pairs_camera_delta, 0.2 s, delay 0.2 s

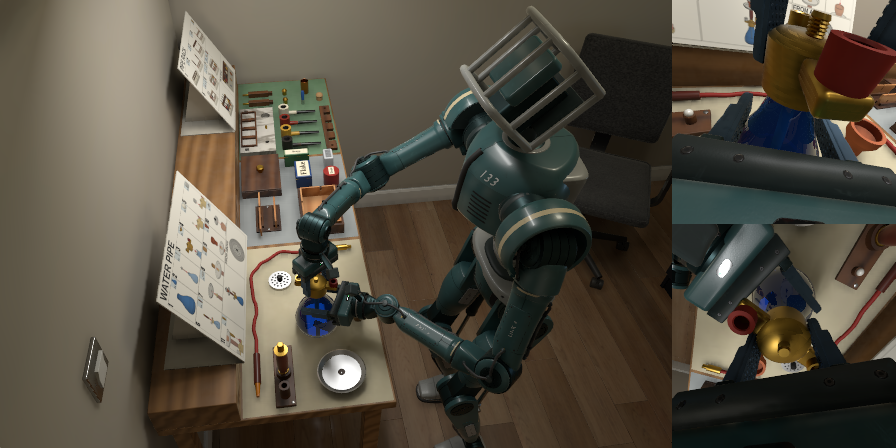R -50 155 1436, 0 70 71, -72 49 -49, 53. L -65 197 1484, -94 -7 34, 30 -68 67, 70. Base. Camera 1291, 0 -70 -71

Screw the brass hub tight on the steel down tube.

R: position x=-1 y=+2 z=+1 rotation rx=-0.3 ry=+4.6 rz=+4.8 grip=-10 | L: position x=+2 y=+8 z=+5 rotation rx=-0.4 ry=-0.5 rz=-1.4 grip=-10 | base forward=+0 left=+0 turn_left=+0.0
